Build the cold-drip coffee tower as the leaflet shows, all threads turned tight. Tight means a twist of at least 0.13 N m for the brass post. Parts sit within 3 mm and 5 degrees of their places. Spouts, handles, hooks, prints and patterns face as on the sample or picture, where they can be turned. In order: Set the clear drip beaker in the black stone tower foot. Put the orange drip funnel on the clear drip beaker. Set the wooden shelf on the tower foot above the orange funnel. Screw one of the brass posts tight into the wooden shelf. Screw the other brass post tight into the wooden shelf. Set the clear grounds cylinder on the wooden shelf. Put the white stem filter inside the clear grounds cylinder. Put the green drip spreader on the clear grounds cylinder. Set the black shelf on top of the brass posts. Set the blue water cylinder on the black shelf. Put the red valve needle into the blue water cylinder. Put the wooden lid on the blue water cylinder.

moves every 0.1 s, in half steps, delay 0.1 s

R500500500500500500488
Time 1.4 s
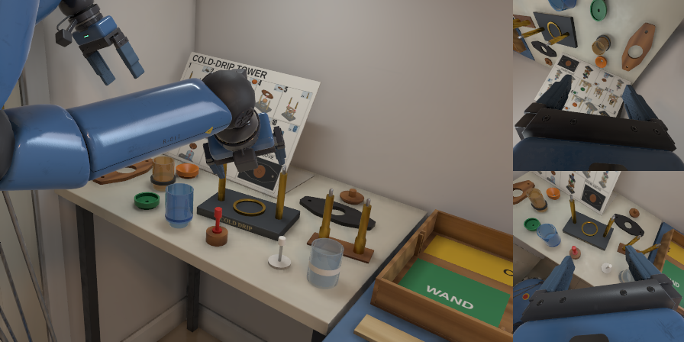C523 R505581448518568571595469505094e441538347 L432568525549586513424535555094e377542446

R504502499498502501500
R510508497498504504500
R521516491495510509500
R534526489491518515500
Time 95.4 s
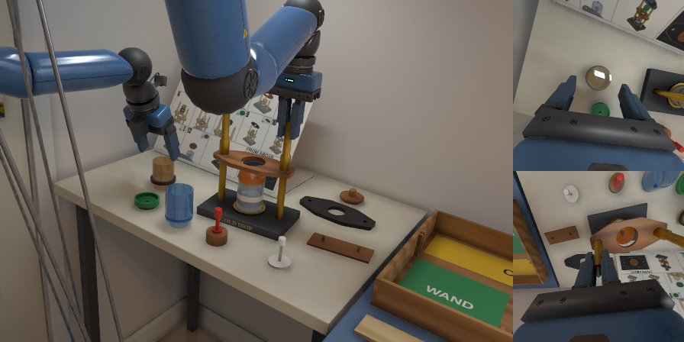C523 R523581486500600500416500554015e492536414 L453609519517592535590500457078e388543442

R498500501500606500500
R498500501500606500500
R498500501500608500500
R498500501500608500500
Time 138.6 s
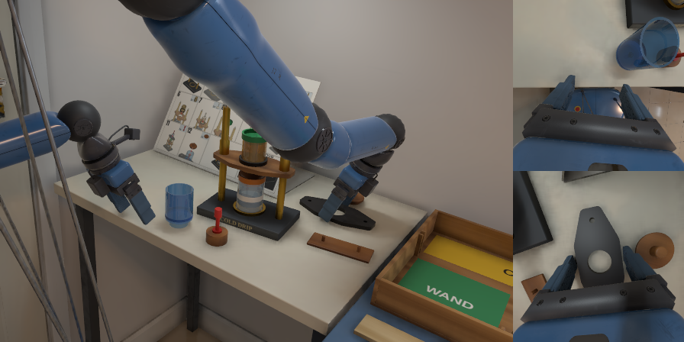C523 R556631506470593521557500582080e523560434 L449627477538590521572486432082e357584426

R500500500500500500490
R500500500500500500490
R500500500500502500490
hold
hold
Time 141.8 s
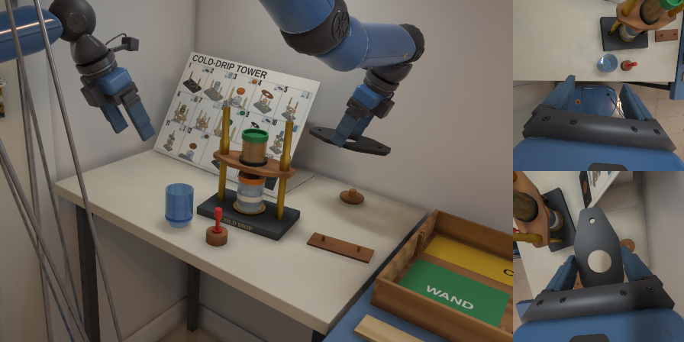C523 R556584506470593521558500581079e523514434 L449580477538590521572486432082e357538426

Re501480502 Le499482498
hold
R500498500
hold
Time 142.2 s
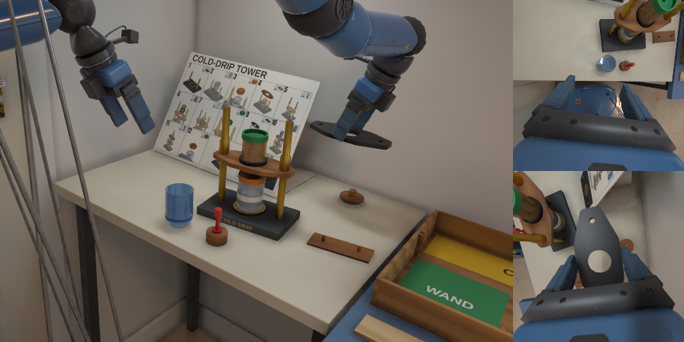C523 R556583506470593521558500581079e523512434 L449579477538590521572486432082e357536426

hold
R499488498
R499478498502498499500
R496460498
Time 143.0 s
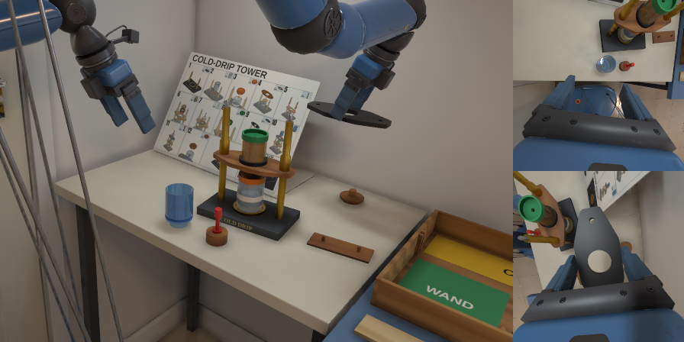C523 R550568503470593522555498583079e517520429 L449578477538590521572486432082e357536426

R412474466503494500500
R404488462503492500500
R403496464503492500500
R403498464501494502500
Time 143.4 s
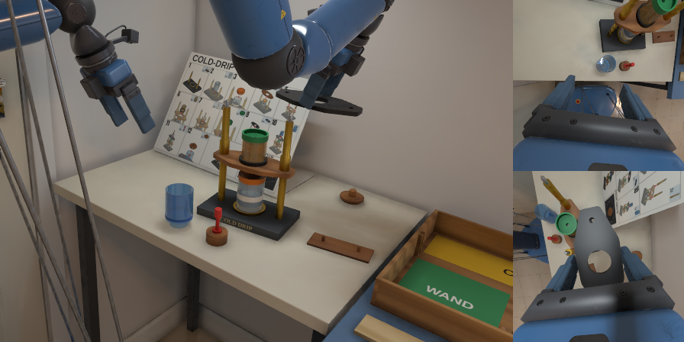C523 R530564496470593523551496586079e504531419 L449578477538590521572486432082e357536426

R404498462501494502500
R407498465503492500500
R410498466502492499500
R423498470502494499500
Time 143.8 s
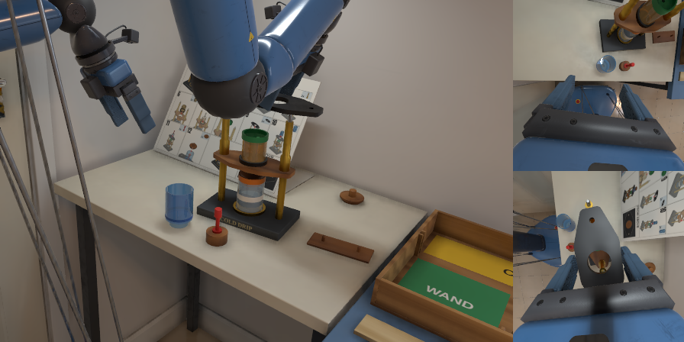C523 R512564489469592523547494588079e495537411 L449578477538590521572486432082e357536426

R438498476501496502500
R459500485501498502500
R477500491
R491500495500498500500
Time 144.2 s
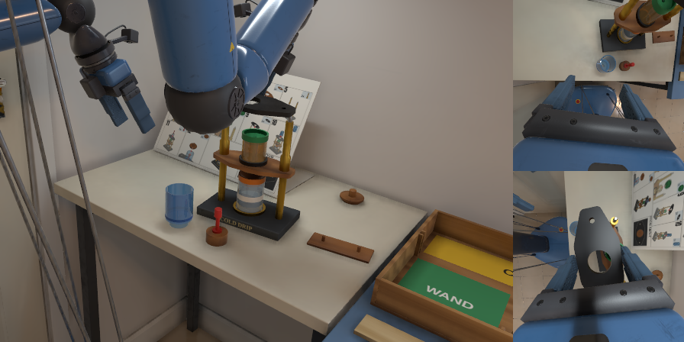C523 R500564484469592523545493589079e487540404 L449578477538590521572486432082e357536426

R497498500
hold
hold
hold
hold
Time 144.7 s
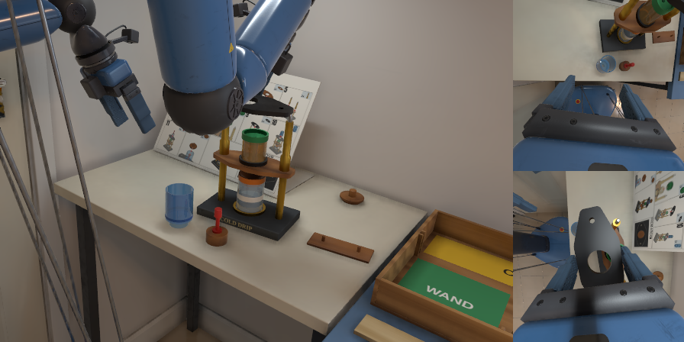C523 R499564484469592523544493589079e487540404 L449578477538590521572486432082e357536426

hold
R505502509498500501500
R511502520
R517504530496500501500
R519506536493500501500
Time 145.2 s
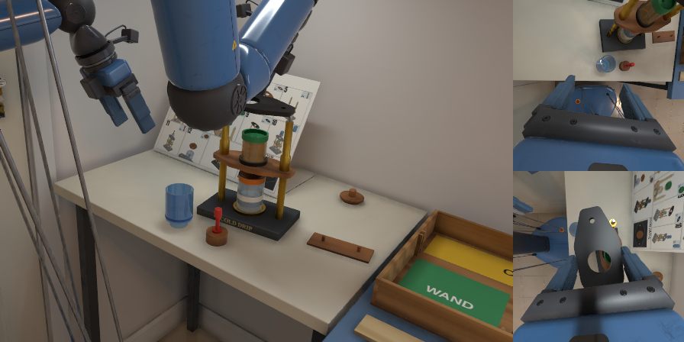C523 R502564488468592521544495590079e489539408 L449578477538590521572486432082e357536426

R518506537493500501500
R515506531496502501500
R511506520
R506506511498500501500
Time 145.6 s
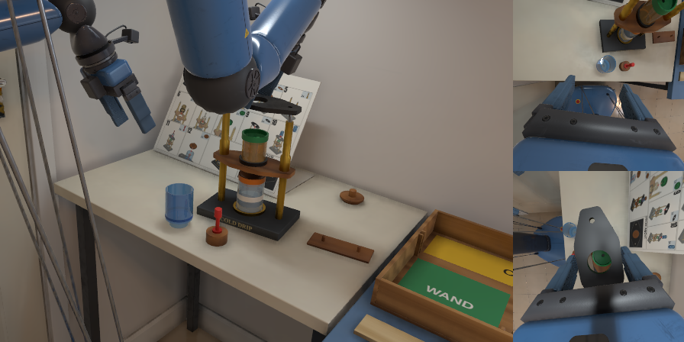C523 R505566495467593517545499589079e493536415 L449578477538590521572486432082e357536426

R503510503
R500512500
R499514498
R500512500
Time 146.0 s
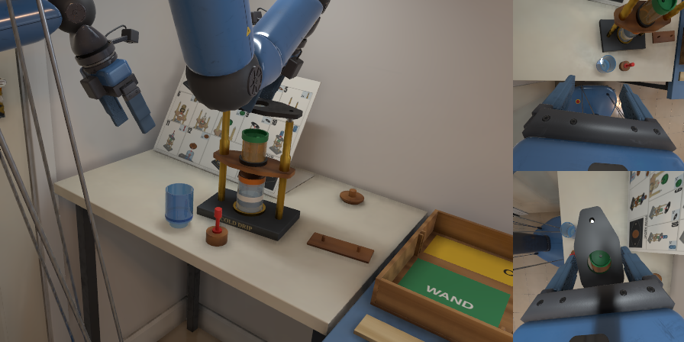C523 R505569495466593516544500590079e493536415 L449578477538590521572486432082e357536426

R500506500
hold
hold
R499502498
R500506500
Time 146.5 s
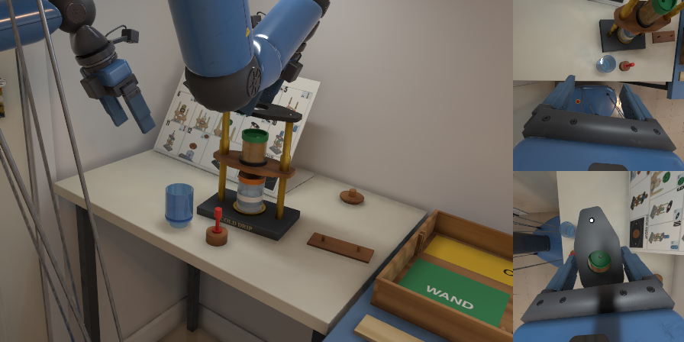C523 R505570495467593517545500590079e493536415 L449578477538590521572486432082e357536426

R500508500
R500508500500500500513
hold
hold
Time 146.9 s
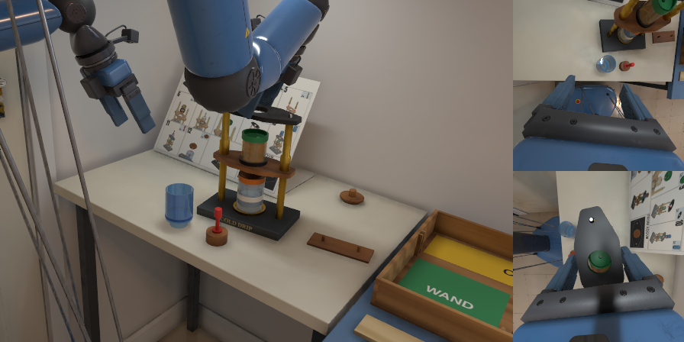C523 R505571495466593516545500590080e493536415 L449578477538590521572486432082e357536426

hold
hold
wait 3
R503490497 L504504499501502502500
R507478496502500499500 L510512497503502503500
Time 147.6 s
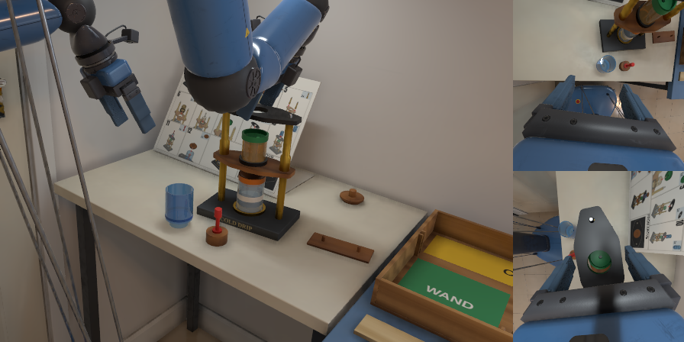C523 R505571495466593516544500590092e493536415 L449578477538590521572486432082e357536426

R515462496505506496500 L521524493504504507500
R522448495509514495500 L529536494506506511500
R533446499513522494500 L539550494506508511500
R542456504513528494460 L546562496506508511500
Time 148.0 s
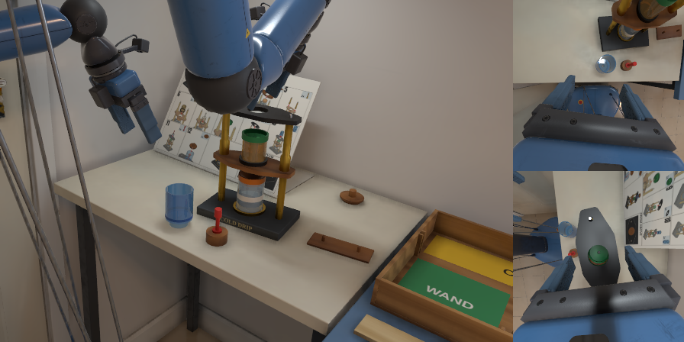C523 R508564494470593522549496587092e493536414 L453583476534591523570491429082e360538431

R556484518507534496460 L548568502505506509500
R572512531500542500460 L545568507504504507500
R581526539497548503464 L536560509
R588530544498550501500 L526548510501502502500
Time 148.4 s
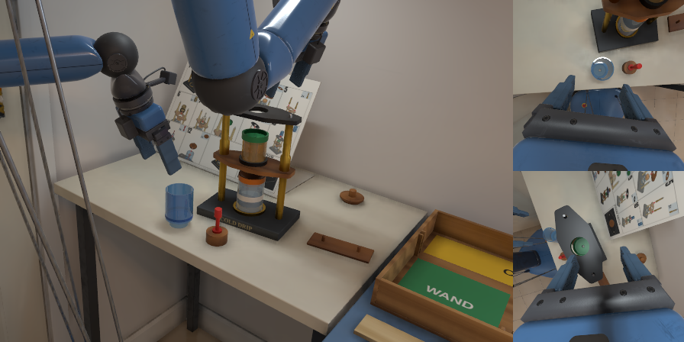C523 R523560499481592534573490568062e497535415 L464600477528593525567500426082e372542438

R591532544500552503500 L516532507
R591532542501554504500 L511516504500500500500
R591530542504554505500 L504506502
R590530543505552503500
